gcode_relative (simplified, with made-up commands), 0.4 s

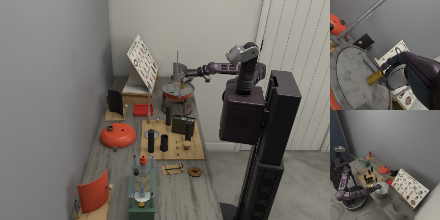R 369 -496 194, 52 -9 -85, 84 23 49, 8, tips 12 29 104, 22 54 107, 5 44 104, -9 36 47, -18 35 42. Base. Camera 170 1115 983, 16 -84 -52, -98 -20 3

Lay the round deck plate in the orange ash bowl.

G91 G1 X0.0 Y-0.5 Z-11.0 A-0.6 B-0.5 C0.5 S0.4
